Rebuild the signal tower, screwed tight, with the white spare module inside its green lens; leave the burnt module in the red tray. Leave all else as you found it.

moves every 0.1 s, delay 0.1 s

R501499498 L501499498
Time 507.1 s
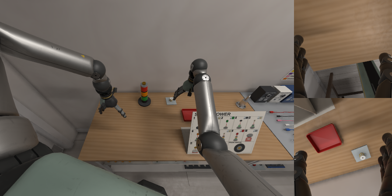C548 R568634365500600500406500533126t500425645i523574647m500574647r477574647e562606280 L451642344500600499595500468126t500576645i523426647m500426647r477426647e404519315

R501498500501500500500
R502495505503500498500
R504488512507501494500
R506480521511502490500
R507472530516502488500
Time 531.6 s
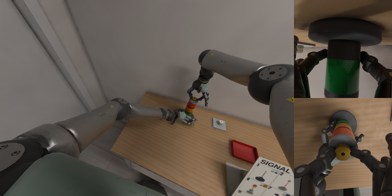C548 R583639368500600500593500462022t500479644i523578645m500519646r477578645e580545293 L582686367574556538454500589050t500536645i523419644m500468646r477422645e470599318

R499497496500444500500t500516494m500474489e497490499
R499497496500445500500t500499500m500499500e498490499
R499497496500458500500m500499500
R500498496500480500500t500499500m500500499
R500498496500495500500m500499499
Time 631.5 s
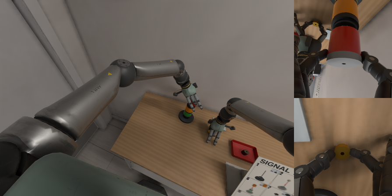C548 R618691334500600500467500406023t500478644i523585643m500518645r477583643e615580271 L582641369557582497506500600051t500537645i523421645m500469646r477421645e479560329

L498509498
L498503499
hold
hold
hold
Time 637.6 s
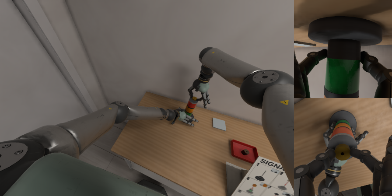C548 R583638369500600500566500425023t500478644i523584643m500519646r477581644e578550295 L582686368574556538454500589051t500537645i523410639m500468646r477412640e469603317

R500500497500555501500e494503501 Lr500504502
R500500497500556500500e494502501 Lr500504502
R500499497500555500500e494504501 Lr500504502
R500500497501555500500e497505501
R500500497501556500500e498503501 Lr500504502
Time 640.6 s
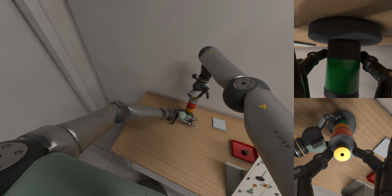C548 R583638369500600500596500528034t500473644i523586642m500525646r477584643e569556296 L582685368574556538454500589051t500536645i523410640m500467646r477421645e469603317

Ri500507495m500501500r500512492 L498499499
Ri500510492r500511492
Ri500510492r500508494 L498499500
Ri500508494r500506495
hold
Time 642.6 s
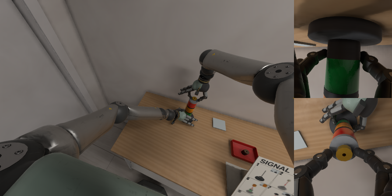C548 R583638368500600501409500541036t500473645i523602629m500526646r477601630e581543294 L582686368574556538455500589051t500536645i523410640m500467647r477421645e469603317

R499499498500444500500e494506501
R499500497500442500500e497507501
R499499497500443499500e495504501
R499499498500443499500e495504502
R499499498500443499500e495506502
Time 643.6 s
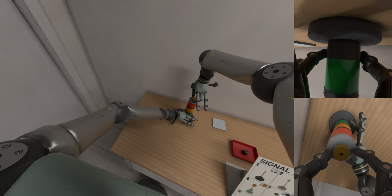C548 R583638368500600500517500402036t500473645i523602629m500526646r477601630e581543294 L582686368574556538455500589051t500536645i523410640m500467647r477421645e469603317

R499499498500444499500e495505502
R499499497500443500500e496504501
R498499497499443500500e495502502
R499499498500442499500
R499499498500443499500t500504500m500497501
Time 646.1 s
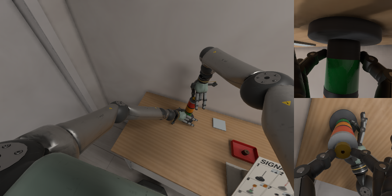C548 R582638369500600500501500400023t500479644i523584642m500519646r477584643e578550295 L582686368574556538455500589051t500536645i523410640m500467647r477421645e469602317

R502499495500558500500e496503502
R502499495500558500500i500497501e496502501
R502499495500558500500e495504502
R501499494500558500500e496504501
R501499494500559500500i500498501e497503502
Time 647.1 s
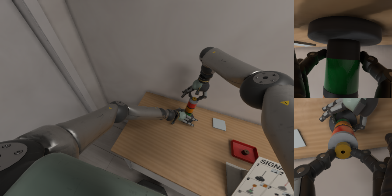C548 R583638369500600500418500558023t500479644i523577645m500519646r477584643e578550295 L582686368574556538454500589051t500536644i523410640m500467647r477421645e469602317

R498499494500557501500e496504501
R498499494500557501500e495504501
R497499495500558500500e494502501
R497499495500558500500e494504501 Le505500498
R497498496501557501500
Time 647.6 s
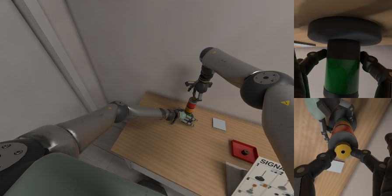C548 R583638369500600500514500599022t500479644i523577645m500519646r477584643e578549295 L581685368574556538454500589051t500536644i523410640m500467647r477421645e468602317

R498499497501558501500t500514495m500479492r500504498
R498499496500557500500t500505499m500493498r500501499
R497499496500554500500t500501500m500501500r500499500
R498499497501534500500t500500499r500499501
R499499496501512500500t500500499m500501500
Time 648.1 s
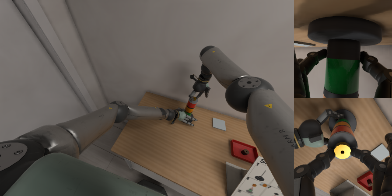C548 R583638369500600500594500535025t500477645i523577645m500520646r477584643e570556297 L582686368574556538454500589051t500536644i523410640m500467647r477421645e469602317

Rm500501500
R500499495t500498500i500505498m500503500r500502499
Rt500496500m500505500r500503498
Rm500504500
Ri500501499m500502500
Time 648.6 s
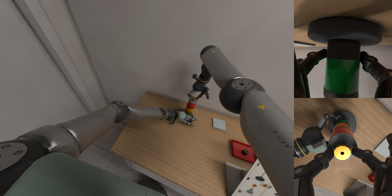C548 R583638369500600500597500525031t500475645i523581644m500524647r477586642e567557297 L582686368574556538454500589051t500536644i523410640m500467647r477421645e469602317

Rt500499500i500510494r500506496
Ri500513492r500512492
Ri500513491r500510493 L500498498
Ri500512491r500512491
Ri500509493
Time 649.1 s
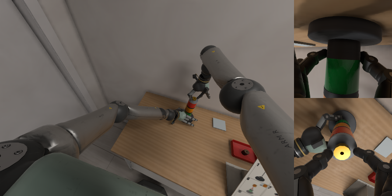C548 R583638369500600500597500525036t500473645i523594636m500526647r477593637e567557296 L582686368574556538454500589051t500536644i523410640m500467647r477421645e469602317

Rr500507494
hold
R499499495500493500500i500501499r500504496e511496499
R499499495500471499500e520491498
R499498494500451499500
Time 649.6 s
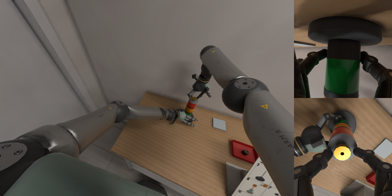C548 R583638369500600500594500535036t500473645i523602630m500526647r477599633e569556296 L582686368574556538454500589051t500536644i523410640m500467647r477421645e469602317

R499498494500444500500r500503498
R500499495500443500500
R499499496500443500500r500504496
R498499496500443499500r500502498
R499498496500443499500e501488498
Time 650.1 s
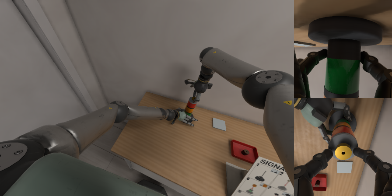C548 R583638369500600500515500599036t500473645i523602629m500526647r477602630e579549294 L582686368574556538454500589051t500536644i523410640m500468647r477421645e469602317

R500498496499443499500e497488500
R500499496499444500500e495495501
R499499497500443500500e497501501
R500499498500443500500e496503502
R500499498500444499500e494505502
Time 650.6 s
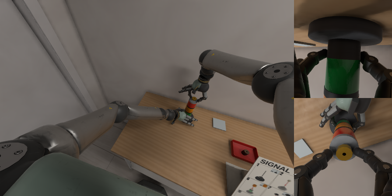C548 R583638368500600500419500558036t500473645i523602629m500526647r477602629e581543293 L582686368574556538454500589051t500536644i523410640m500468647r477421645e469602317

R499499497500443499500e494507502
R499499497500442500500e496507502
R500499497500442500500e495504501
R500499497500444499500e495504502
R499499497500443499500e494504502
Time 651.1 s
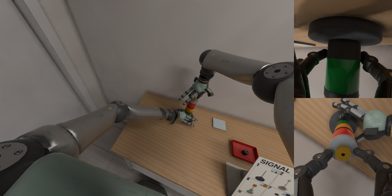C548 R583638368500600500411500454036t500473645i523602629m500526647r477602629e581543293 L582686368574556538454500589051t500536644i523410640m500468647r477421645e469602317

R499500497500443499500e495506502
R499499497500442499500e495506502
R500499497499443499500e494504503
R500499497499443499500e495503503
R499499497500442500500e495504501
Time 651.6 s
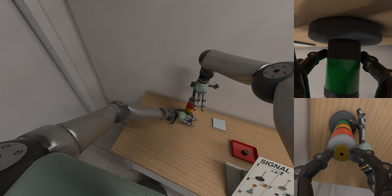C548 R583638368500600500500500400036t500473645i523602629m500526647r477602629e581543293 L582686368574556538454500589051t500536644i523410640m500468647r477421645e469602317

R500499497500444500500e496504501
R500499497500443500500e496507502
R500499497500443499500e495507502
R500500497500443499500e495505502
R499499497500443499500
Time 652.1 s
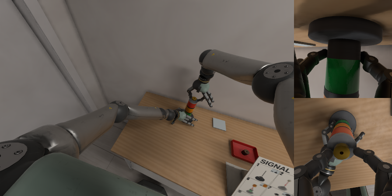C548 R583638368500600500588500453036t500473645i523602629m500526647r477602629e581543293 L582686368574556538454500589051t500536644i523410640m500468647r477421645e469602317

R499498497500442500500t500502500m500497500
R500498497499442500500t500505500m500494500
R500499498500451499500t500509500m500491500
R499499498500473500500t500510500m500495500
R499499497500492500500t500501500m500500499 Lt500480496m500532488r500501500
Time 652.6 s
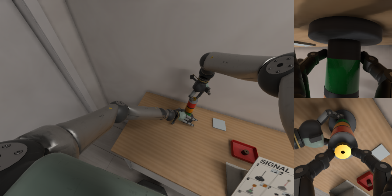C548 R583638368500600500587500549026t500477645i523602629m500521647r477602629e580537293 L582686368574556538454500589051t500536644i523410640m500468647r477421645e469602317

Rt500503498i500499501m500489496r500499501
Rt500510495i500495505m500478491r500494505
Rt500517493i500494505m500469486
R499498498500501500500i500494505m500471487r500494505
R499498498500517500500t500517493i500493505r500494505
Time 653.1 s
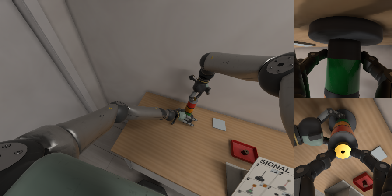C548 R583638368500600500586500551023t500479644i523596635m500519646r477598633e580537293 L582686368574556538454500589051t500537645i523410640m500468646r477422645e469602317

R498498499501541501500i500495503r500493505
R498499498501554501500i500497502r500493505
R499499498501558501500r500493504e496524504
R500499499500558500500i500502499r500494504 Le504501499
R500499498500559500500r500494503
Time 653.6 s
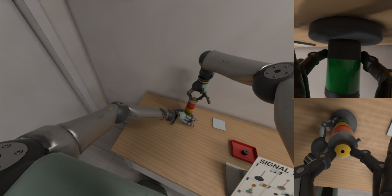C548 R582639368500600500595501470022t500479644i523586642m500519646r477588640e581544294 L582687368574556538454500589051t500537645i523410640m500468646r477422645e469603317

R499499497500558500500r500495503
R502499497501558500500
R502499496501558500500r500497502e492511502
R502499496500558500500e492503502
R502499496500558500500r500499500e493502501
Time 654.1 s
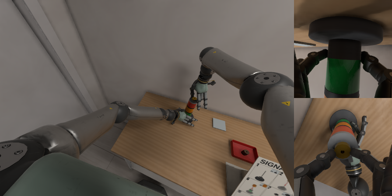C548 R582639369500600500517500402022t500479644i523589640m500519646r477582644e578551295 L582686368574556538454500589051t500537645i523410640m500468646r477422645e469603317

R502499495500558500500e495504501
R503499495501559500500e498505501
R502499494501558500500m500473488r500498500e498505501
R502499494500558500500e495502501 L499499499
R502499494500558500500t500518493r500497501e495502500
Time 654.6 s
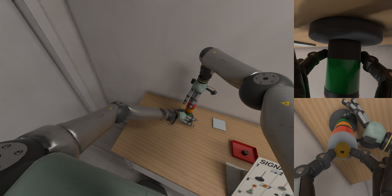C548 R582639369500600501421500439022t500479644i523589640m500519646r477579644e578551295 L582686368574556538454500589051t500537645i523410640m500468646r477422645e469603316

R501499494500559500500e496504502
R501500494500557501500e497504501
R501499494500558501500e496504501
R500499494500558500500e494504502
R499500494500559500500e495504501
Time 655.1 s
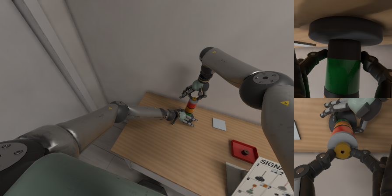C548 R583638369500600500409499542022t500479644i523589640m500519646r477577645e578550295 L582686368574556538454500589051t500537645i523410640m500468646r477422645e469602317

R499499494500559500500e495503502
R499499494500558501500e496503501
R498499494500557501500e495504501
R497499494500558501500e496503501
R497499494500559500500e495503502
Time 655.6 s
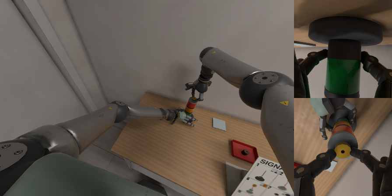C548 R583638369500600500496500600022t500479644i523589640m500519646r477577645e577550295 L582686368574556538454500589051t500537645i523410640m500468646r477422645e468602317

R497499495500558500500e493504501
R496499496501557501500t500516494m500475489e490511502
R496499496501557501500t500507498m500488496e483516503
R498499496500557501500t500499500m500500501e476515504
R497499496500541500500m500501500
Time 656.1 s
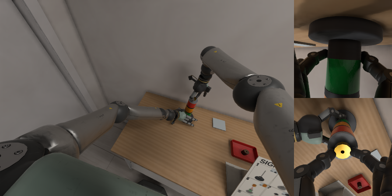C548 R583638369500600500587500549024t500478645i523589640m500519646r477577645e575553296 L582686368574556538454500589051t500537645i523410640m500468646r477422645e469602317

hold
R499499496500504500500t500500499m500500499
Rt500499499m500501499
Rt500496500m500503500
Rt500496500m500504500
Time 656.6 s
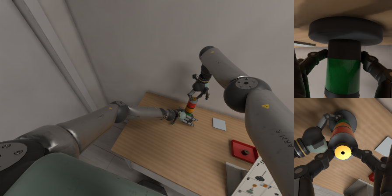C548 R583638369500600500597501525029t500476644i523589640m500522646r477577645e570556296 L582686368574556538454500589051t500537645i523410640m500468646r477422645e469602317

Rm500502500
R499499495501492499500t500499500i500506496m500502500r500511494
R499499495501471499500i500509493r500514492
R500499495500452500500i500507494r500518490e516491499
R499499495499445500500t500499500r500514491e510488498
R499499495499444499500t500499501i500504497r500510493e506488498
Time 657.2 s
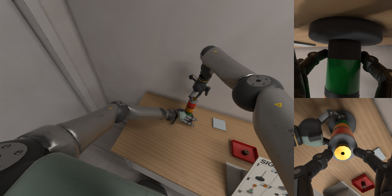C548 R583638369500600500579500561035t500473644i523593637m500526646r477591638e575553295 L582686368574556538454500589051t500537645i523410640m500468646r477422645e469602317

R499499495500443499500i500511491r500505495e505492497
R499499497500444500500i500510492e502491499
R500499497500443500500r500504496
R500499496500444500500e499495499
R500498497500444500500r500504496e496501500
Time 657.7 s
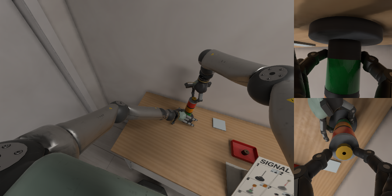C548 R582638368500600500483500598037t500472645i523602630m500526646r477598633e580545294 L582686368574556538454500589051t500537645i523410640m500468646r477422645e469602317

R499499498500444499500e493505501
R499499498500443499500e492506501 Lm500531490
R499499497499443500500e494505503
R500499497500444500500e496504501
R500499497500444499500r500504496e496505502
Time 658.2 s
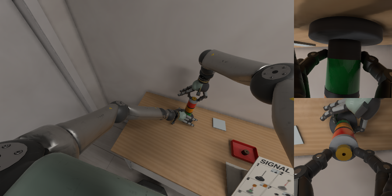C548 R583638368500600500405500530037t500472645i523603629m500526646r477598633e580544294 L582686368574556538454500589051t500537645i523410640m500468646r477422645e469602317

R500499497500443499500e495505502
R499499498500444499500e492505501
R499499498500444499500e494506502
R499500497500443499500r500504496
R500499497499443500500e495503503
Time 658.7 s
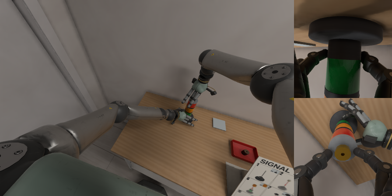C548 R583638368500600500428500431037t500472645i523603629m500526646r477598633e580544294 L582686368574556538454500589051t500537645i523410640m500468646r477422645e469602317

R500499497499444500500e493507503
R499500497500444499500e494506501
R499499497500444499500r500504496e495503501
R499499497500444500500e496504501
R499499497500443500500e495506501
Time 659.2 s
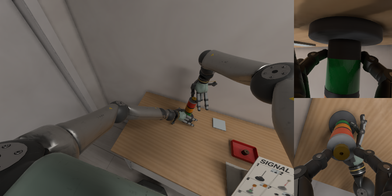C548 R583638368500600500527500404037t500472645i523603629m500526646r477598634e580543294 L582686368574556538454500589051t500537645i523410640m500468646r477422645e469602317

R500499497500443499500e494506501
R500499498500443499500t500503500m500498500r500505495e495504502
R499499498500444500500t500507500m500494500
R499499497500450500500t500510500m500491500e496497500
R500499497500472500500t500506500m500494500
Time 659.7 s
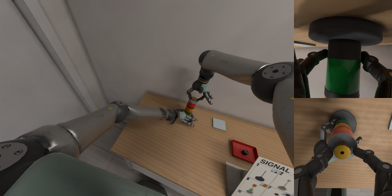C548 R583638368500600500598500480032t500474645i523603629m500524646r477598634e581542293 L582686368574556538454500589051t500537645i523410640m500468646r477422645e469602317

Rt500502499m500499499
Rt500508497i500498502m500487496r500503497
Rt500515494i500495504m500477491r500500499
R500499497500508500500t500520492i500493506m500472487r500497502
R499499497500530500500i500494505r500496503
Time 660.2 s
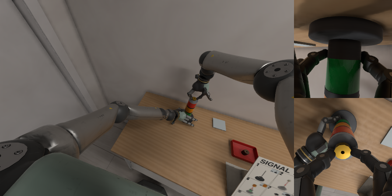C548 R583638368500600500600500504024t500478645i523601631m500519646r477596635e581542293 L582686368574556538454500589051t500537645i523410640m500468646r477422645e469602317

R499499498500549500500t500520492i500494505m500473488r500497502
R500499497501557500500i500494505r500499501
R500499497501558500500i500494504r500499500
R501499497500557501500
R501499496500556500500i500496502
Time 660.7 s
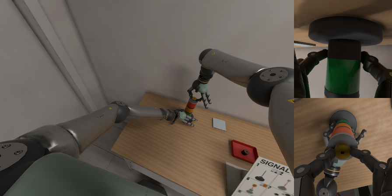C548 R582638369500600500568500427023t500478645i523591639m500519646r477589640e580548294 L582686368574556538454500589051t500537645i523410640m500468646r477422645e469602317

R501499496500556500500i500495503r500495503e490509503
R501499496500555500500i500495503r500493504e494503501
R501499495501555500500i500495503e497504501
R501499495501557500500e498504501
R502499495500556500500e494502501
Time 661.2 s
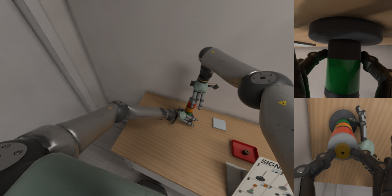C548 R582638369500600500469500405023t500478645i523584643m500519646r477582643e577551295 L582686368574556538454500589051t500537645i523410640m500468646r477422645e469602317

R501498494500555500500r500498501e494504501
R500499495501556500500e497505501
R501499495501555501500e498504501
R501499494500556501500e495503501
R500499494500555500500e494502500
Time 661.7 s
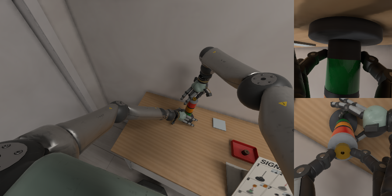C548 R582638369500600501402500481023t500479645i523583643m500519646r477580644e577552295 L582686368574556538454500589051t500537645i523410640m500468646r477422645e469602317

R499499494500556500500e496502501
R500499494500556501500e497503502
R499499494500556501500e496502500
R499499494500556500500e495503502
R498499494500555500500e495503502
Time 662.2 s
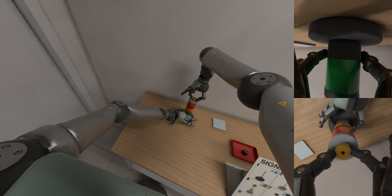C548 R583638369500600500436500577023t500479645i523583643m500520646r477580645e577551295 L582686368574556538454500589051t500537645i523410640m500468646r477422645e469602317

R498499494500555500500e495503501
R498499495501555501500e496505501
R498499495501555501500e495506501
R498499495500556501500t500512496m500481493e491506502
R498499496500556500500t500503499m500495499e483511503
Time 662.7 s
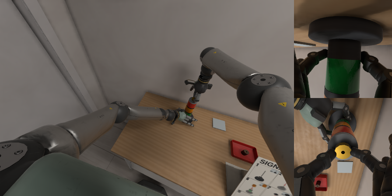C548 R583639369500600500536500593023t500479645i523583643m500520646r477580645e577552295 L582686368574556538454500589051t500537645i523410640m500468646r477422645e469603317

R498499496500550500500t500499500m500501500
R498499496500529500500
Rt500500499m500501500
R499499495501501500500
Rt500497500m500503500
